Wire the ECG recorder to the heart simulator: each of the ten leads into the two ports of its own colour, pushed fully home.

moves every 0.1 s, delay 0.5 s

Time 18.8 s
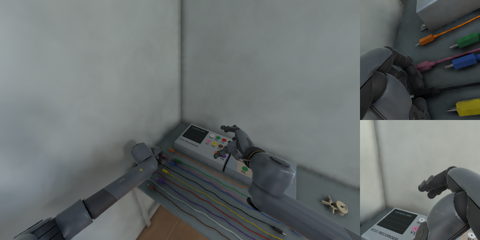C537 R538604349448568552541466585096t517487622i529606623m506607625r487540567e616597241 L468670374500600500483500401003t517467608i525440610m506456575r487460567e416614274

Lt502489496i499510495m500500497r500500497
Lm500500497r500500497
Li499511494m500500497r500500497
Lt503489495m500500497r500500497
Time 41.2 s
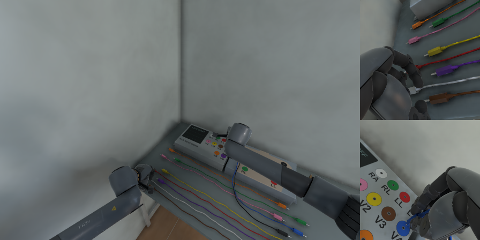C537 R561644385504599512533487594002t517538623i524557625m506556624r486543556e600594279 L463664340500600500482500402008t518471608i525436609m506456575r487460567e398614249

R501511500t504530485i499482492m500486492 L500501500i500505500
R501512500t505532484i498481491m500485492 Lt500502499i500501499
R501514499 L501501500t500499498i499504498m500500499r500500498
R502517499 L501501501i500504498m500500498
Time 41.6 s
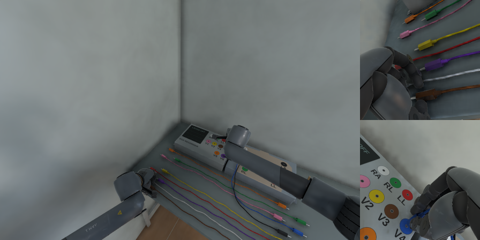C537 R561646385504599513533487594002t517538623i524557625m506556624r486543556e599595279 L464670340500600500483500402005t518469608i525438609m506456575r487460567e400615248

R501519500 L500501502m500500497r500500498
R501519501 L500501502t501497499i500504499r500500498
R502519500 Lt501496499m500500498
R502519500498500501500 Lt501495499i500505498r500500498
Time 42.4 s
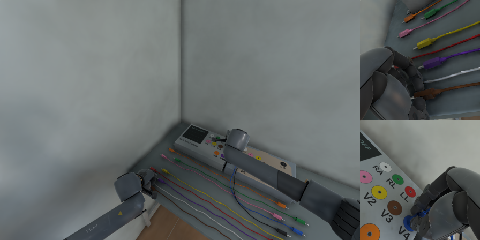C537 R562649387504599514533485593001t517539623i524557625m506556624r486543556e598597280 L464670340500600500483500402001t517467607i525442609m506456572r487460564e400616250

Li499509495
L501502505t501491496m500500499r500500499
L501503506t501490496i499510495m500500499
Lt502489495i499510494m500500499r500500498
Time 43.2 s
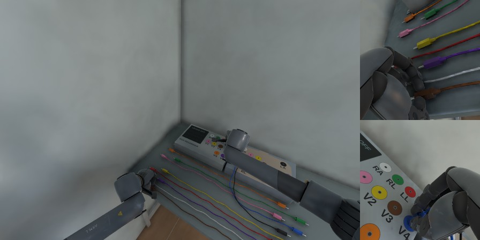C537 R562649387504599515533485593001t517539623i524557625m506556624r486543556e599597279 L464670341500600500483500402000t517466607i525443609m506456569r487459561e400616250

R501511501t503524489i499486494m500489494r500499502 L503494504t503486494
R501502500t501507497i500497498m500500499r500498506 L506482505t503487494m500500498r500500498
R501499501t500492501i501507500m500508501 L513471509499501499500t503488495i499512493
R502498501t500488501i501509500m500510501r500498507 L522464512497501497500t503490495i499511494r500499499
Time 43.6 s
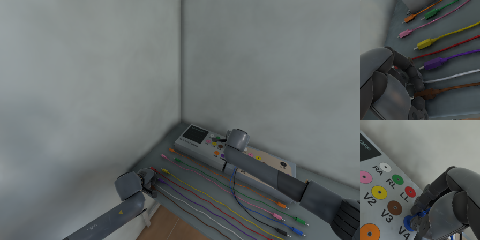C537 R562649387504599515533485593001t517539623i524557625m506556624r486543556e599597279 L464670341500600500483500402000t516466607i525443609m506456567r487459560e400616250

R502497500t500488501i501509500m500510501r500499505 L529465514493502494500t503491496i499510495m500500499
R501497500t500493501m500505500r500500504e502495501 L532469516490503491500i500509495
R499489499t500498500i500501500m500501500r500500502e504493502 L531475517489503488500t502493497i499508495
R497477498t500501500i500499500m500499500e506491501 L529480516488503487500i499507496
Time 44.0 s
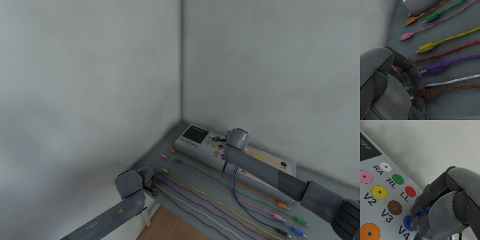C537 R561648385503599513533487594003t517538622i525558625m506557624r487541560e599596278 L465664341500600500483500402000t516465607i525443609m506455565r487458557e400615251

R492465492501500501500e509490499 L526483514488503487500t502494498i500506496
R486457485502500502500 L526485514489503488500t502495498
R482459479505499507500 L526487514489503488500i500505497
R480466477508498512500 L527487515488503487500
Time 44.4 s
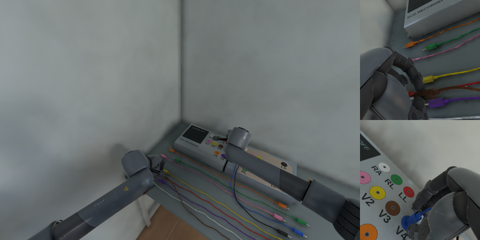C537 R562646385503599512533487594025t517526624i525568624m506568624r487540566e600594278 L480649348513598486478490403000t516466607i525443610m506455563r486457557e407614265

R481476477510498514500 L529488515488503487500t502494497i500506496
R482482479512498515500 L532487517488503488500
R482486480512498516500 L535487518489503489500
R482488481511498516500 L538487519491502490500t502492497i500508496
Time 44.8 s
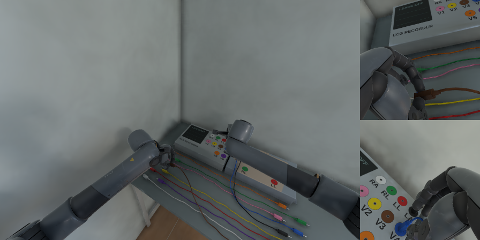C537 R557631381500599516533485593023t517527624i525567624m506567624r487540567e605591275 L491643353528592471472479406000t516466608i525443610m506455563r486457557e415612276

R481490480511498515500 L533489516494501493500t502491496i499509495
R479492479512498515500e500517472 L525492512
R474493477512498515500 L513495506500500499500
R470495475511498515500 L504498502t502492496
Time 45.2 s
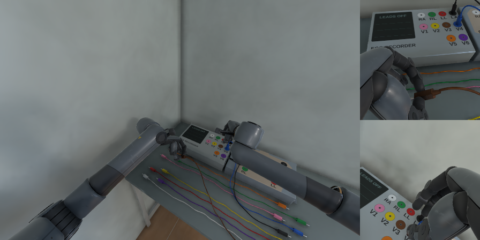C537 R549620372479593531534477591023t517527624i525566624m506566624r487540567e610594264 L504637359542578453463468413000t516466607i525443609m506455563r486457557e427608288

R471499480508498511500
R475504488505499506500 Lt502492497i500508496
R484505495
Lt502493497
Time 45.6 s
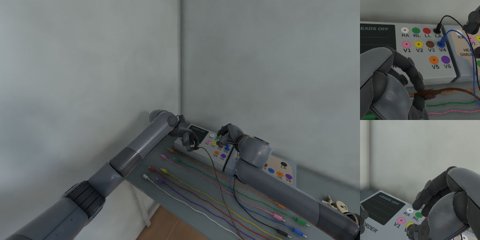C537 R539616363459579545538470588023t517527624i525566624m506566624r487540567e609602252 L517633365547570446458464416000t516466608i525443610m506455563r486457557e437603294

Li499507496
Lt501494497i499506496
Lt501495498
L500500500i499505497
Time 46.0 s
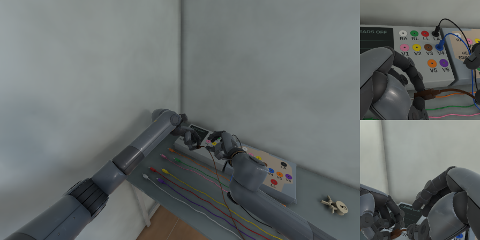C537 R528615356448568552541466585022t517527624i525566624m506566624r487540567e603611247 L518633366547570447458465416000t516466608i525443610m506455563r486457557e437603294

hold
L500499498
L499498497
hold
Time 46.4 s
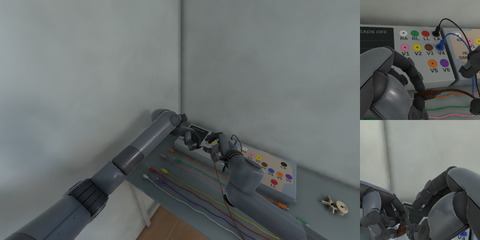C537 R527615356448568552541466585022t517527624i525566624m506566624r487540567e603611247 L517633366547570447458465416000t516466608i525443610m506455563r486457557e437603294

hold
hold
R497506502500501502500
R493512504501501503500
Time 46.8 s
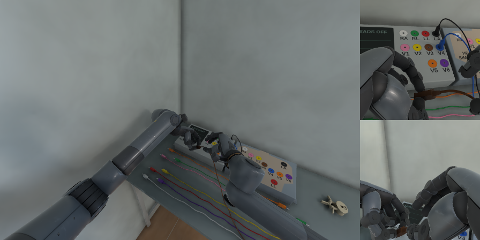C537 R527615356448568552541466585022t517527624i525566624m506566624r487540567e603611247 L517632365547570447458465416000t516466608i525443610m506455563r486457557e436603294

R491516506501502503500e487511500
R490516507500502503500
R489515508
R489514508t500502500i500498500m500497500
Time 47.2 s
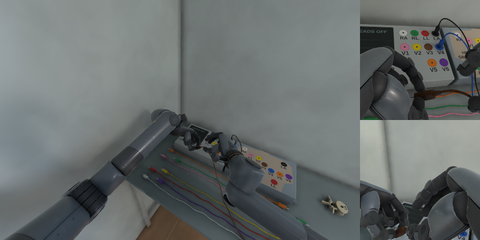C537 R527616357448567552541467585022t517527624i525566624m506566624r487540567e602612247 L517632365547570447458465416000t516466608i525443610m506455563r486457557e436603294

R492511506t500505500i500496500m500495500
R495506503i500496500m500495500
R498502501t500504500i500495500m500495500
Rt500504500i500495500m500495500
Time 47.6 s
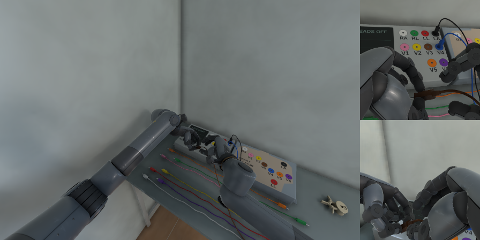C537 R523622359446565553544468584022t517527624i525566624m506566624r487540567e596616247 L517632365547570447458465416000t516466608i525443610m506455563r486457557e436603294

Rt500504500i500495500m500496500
Rt500502499i500499499m500499499
Rt501512496i500494498m500495497r500500498
Rt503523490i499489495m500489494r500500497
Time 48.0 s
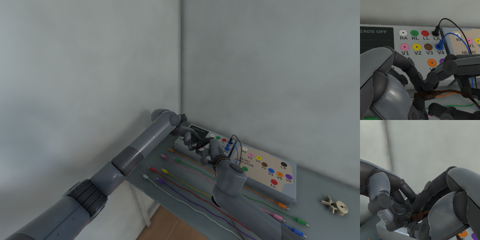C537 R520626361446565553544468584014t517532624i525563625m506562625r487540567e594618248 L517632365547570447458465416000t516466608i525443610m506455563r486457557e436603294

Rt504530485i499484493m500485492r500500497
Rt504529486i499484494r500500497 Lt501496498i500504497
R501499500m500485493r500500497 L500500500t500499499i500501499
R502498499r500500497 L501499499t500501500i500499500
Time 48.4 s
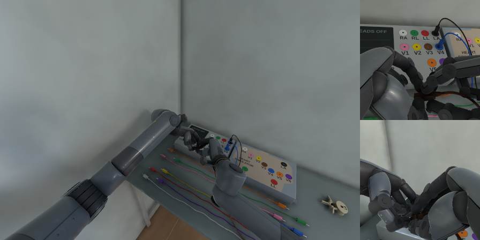C537 R520626362446565553545468584006t517536623i525559624m506558624r487540566e593618249 L517632365547570447458465416000t515466608i525443610m506455563r486457557e436603294

Rt504528486i499484493m500484492r500500497 Lt500502500i500499500
Rt504529486i499483493r500500497 Lt500502500i500498500
L499499500t500503500i500497500
R500499500 L497499502t500505500i501493500m500500502r500501501
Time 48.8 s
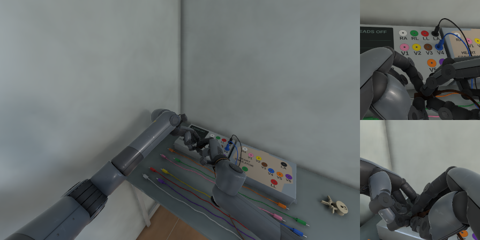C537 R520626362446565553544468584002t517539622i524558624m506557624r487540562e593618249 L517632365547570447458465416000t516466607i525443610m506455563r486457557e436603294

Rm500484492r500501499 L494497506t501504500m500501506r500501505
L492496508m500500506r500501505
L491495509i500499499m500500506r500501505
Rt504530485r500501499 L491495509m500500506r500501505
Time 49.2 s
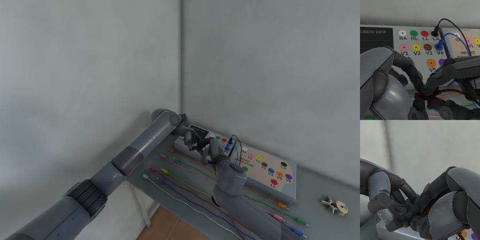C537 R521626361446565554545468584002t517539622i524558624m506557624r487540559e594618248 L517632365547570447458465416004t516468607i525441610m506455563r486457557e436603294

Lr500501504
L498499501r500501503
Lm500500501
hold
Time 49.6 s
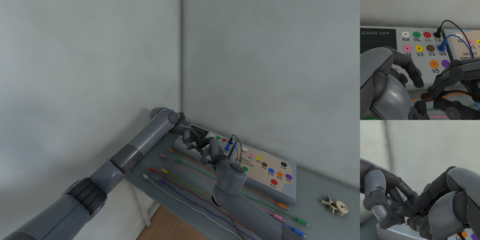C537 R521626361446565554545468584001t517539622i524558624m506557624r487541558e594618248 L515631367547570447458465416010t517472607i526435610m506456569r487458561e436601295

R501499500 L498501500
R509496503499501498500 L491504496501500501500t501496499i500503499m500500499r500500499
R517492507497501496500 L483507491503499502500t501499500i500501500m500500501r500500501
R521492512494500492500e519479519 L475509487506498506500t501495498i500505498m500500499r500500499
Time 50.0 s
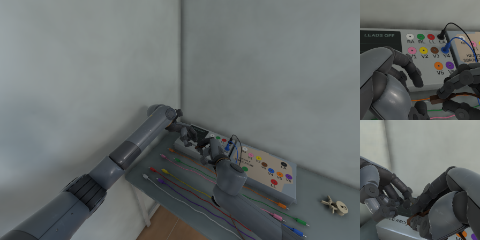C537 R521626361446565554545468584001t517539622i524558624m506557624r487542557e594618248 L513629369547570447458465416010t517472607i526435609m506456575r487460566e436601296

R521494516491501488500e519474527 L472511484509498509500t500501501i500500501m500500501r500500501
R519496517490501486500 L474511485510498511500t500497499i500503499m500500499r500500499
R516498516489501486500 L477510486510498511500t499502501i500498501m500500501r500500501
R515499515489501486500 L480508488510497511500
R514499515490501485500 L482509488511497512500t500502501
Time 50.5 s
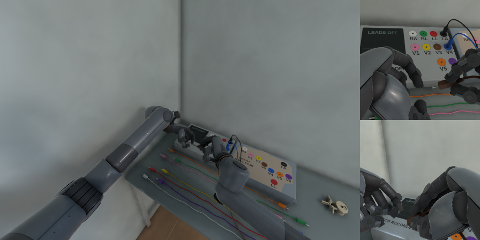C537 R526624363449569552544469584001t517539622i524558624m506557624r487542557e599613252 L508632367546573450460467415007t518470607i525437608m506456575r487460567e429604291

R514500515490501486500 L483509489511498512500
R513501515490501486500 L483509489511498511500e482502486
R513502515490501486500 L482509489510497511500
R513503516490501486500 L481510488510497511500
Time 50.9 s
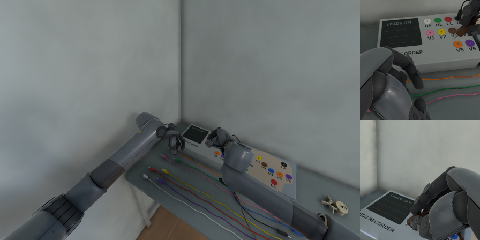C537 R535623371467586539538474589001t517539622i524558624m506557624r487542557e602604265 L495637360533588465469475408007t517470607i525437608m506456575r487460567e419609283

R515506518489501486500 L479513487511497511500
R518510521490501487500 L477516486511498511500
R520520523493501490500 L474520485508498509500
R521528522497501494500e491497510 L472524484506498507500
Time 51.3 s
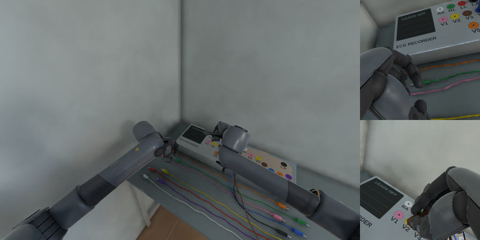C537 R540624376485595527535479591001t517539622i524558624m506557624r487542557e600597275 L488641357520596480475485404008t517470608i525437609m506456575r487460567e412610276

R514528515499500498500 L479524489
R508522507 L489519494501500501500
R503512501 L495511497
R501505500
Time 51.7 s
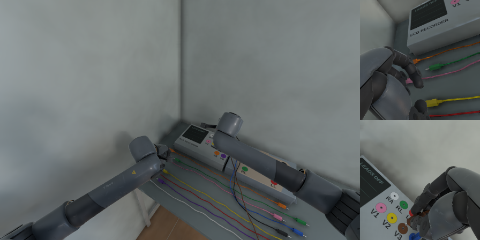C537 R550630385506599511533487594001t517539622i524558624m506557624r487542557e594593284 L477648351503600497481498402008t517470608i525437609m506456575r487460567e405612267

hold
hold
R499505500500500501500 L502505500
R499510500500500502500 L504512501
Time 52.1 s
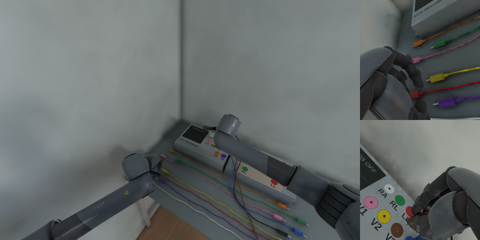C537 R554639389508599510533488594001t517539622i524558624m506557624r487542557e593594285 L470656348500600500482500402008t517471608i525437609m506456575r487460567e401613260

R500511500 L505517501
R500509501 L505519500500499500500
R500507500 L504520500
R500506500 L503520500
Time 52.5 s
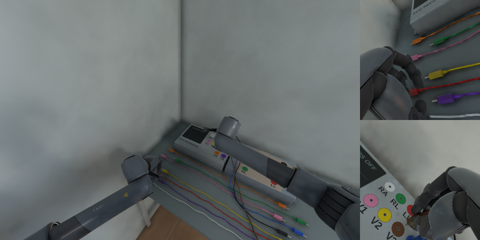C537 R554640390507599511533488594001t517539622i524558624m506557624r487542557e593594285 L470657347500600500482500402008t517470608i525437609m506456575r487460567e402613260

R500505500 L502515500
R500506500 L501510500t500496500i500502500
R500506500 L500505500t500494500i500505500
R500508499
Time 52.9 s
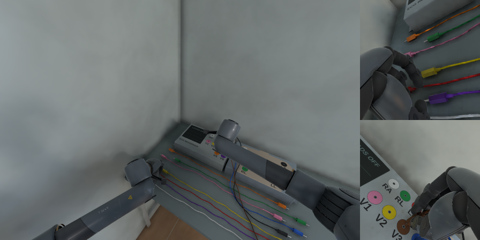C537 R553644390506599510533488594001t517539622i524558624m506557624r487542557e592596284 L472665348500600500483500402008t517471608i525437609m506456575r487460567e405616259

R500509500 Li500505500
R501510500 Lt501498498i500503498m500500499r500500499
R501513500 Li500504498m500500498r500500498
R501514500 Lt501497498i500504498m500500497r500500497
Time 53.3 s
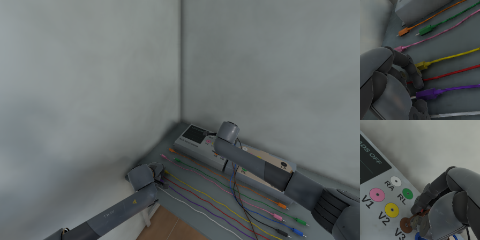C537 R553646390506599511533488594001t517539622i524558624m506557624r487542557e591596284 L473670348500600500483500402005t517469608i525438609m506456575r487460567e406617258

R501515500
R501518500 Lt500496499i499504498m500500498r500500498
R501519500 Lt501495498i500505498m500500498
Lt501494498i500506497r500499499
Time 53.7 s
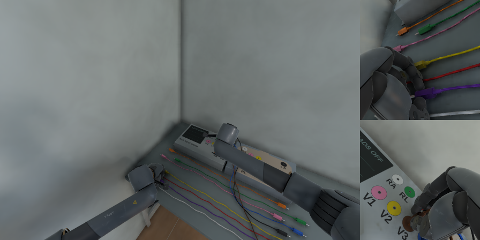C537 R554648390506599511533488594001t517539622i524558624m506557624r487542557e591597284 L473670348500600500483500402001t517466607i525441609m506456575r487460567e406617259

Lr500499499
Lt501493497i499507496m500500499
Lt501492497i499508496r500500499
Lm500500499r500500499
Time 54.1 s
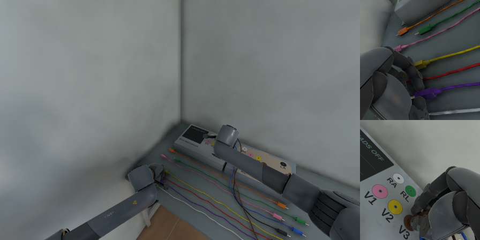C537 R554649391506599513533486593001t517540622i524557624m506557624r487542557e590598285 L473670348500600501483501402000t517466607i525442609m506456571r487460563e407617260

L501502504t501491496i499509495m500500499r500500499
L501503505
L501503505t502490495i499510494m500500498r500500499
L501503504t502489495i499511494r500500498
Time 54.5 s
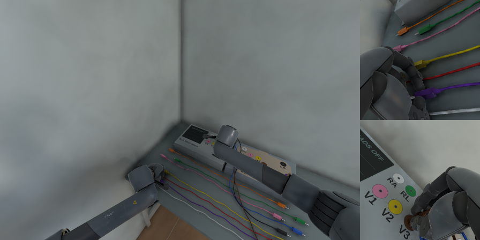C537 R554649391506599513533486593001t517540622i524557624m506557624r487542557e590598285 L473670348500600501483501402000t517466607i525442609m506456570r487459562e407617260

Lm500500498
Lt503488495i499512493
Lt503487494i499513492m500500499r500499499
Lm500500498r500499498
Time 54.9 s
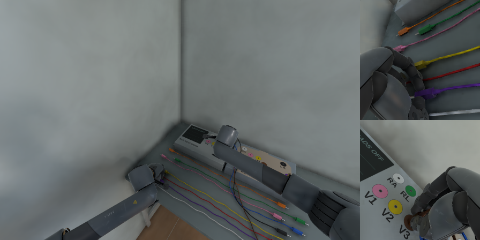C537 R554649391506599513533486593001t517540622i524557624m506557624r487542557e590598285 L473670349500600501483501402000t516465607i525442609m506456569r487459561e407617260

R501513500t504526488i499485494m500486493r500501500 L501497503t503486493i499514491m500499498
R501504500t502512495i500495497m500495496r500499504 L502488503i499514492m500499498r500499498
R501499500t500494501i500505500m500505500r500500507e504495501 L507478505499500499500t504487494i499513492e497494510
R501498500t500488501i501508500m500509500r500498509 L514470507498501498500t504488494m500500499
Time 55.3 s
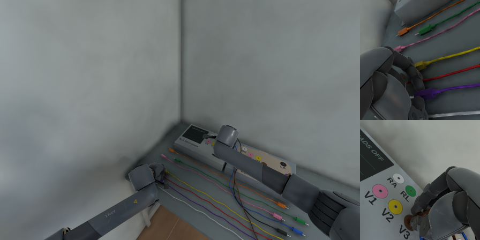C537 R554649391506599513533486593001t517540622i524557624m506557624r487542557e590598285 L473670349500600501483501402000t516465607i525442609m506456567r487459560e407617260

R501497501t500486502i501508501m500509501r500499505 L519467508495502496500t504489495i499511493m500500499
R501497500t500490501i501506501m500507501r500499503 L522469509492502493500t503490495
R501492499t500497500i500502500m500502500 L522474510491502491500t503490496i499510494
R500483498m500499500 L520480510490503490500t503491496
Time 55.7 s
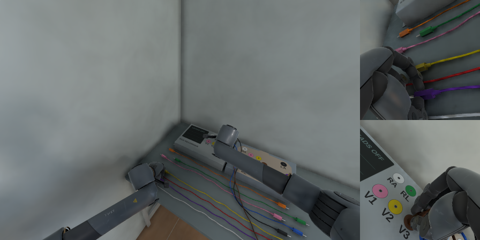C537 R554648390506599511533488594003t517539622i525559624m506558624r487542559e591597284 L474666348500600500483500402000t515464607i525443609m506455565r486457557e406616261

R497472494t500501500i500499500 L519484509490503489500i499509495
R492462488501500501500 L518485509490502489500
R488461482503500504500 L518486509490502490500t503492496
R487466478506499509500e519497485 L518488508490503490500i499508495
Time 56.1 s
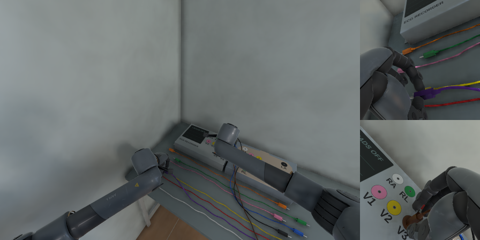C537 R554647390506599511533488594025t517526624i525567625m506568625r487540566e592596284 L482653352508599492480493402000t515465607i525443609m506455564r486457557e410613270

R488474478509498512500 L518489509490503490500
R489480479510498513500 L519489510490502489500t503492497
R489485480510498514500 L522489510490502489500
R489488481510498514500 L522489510490502490500
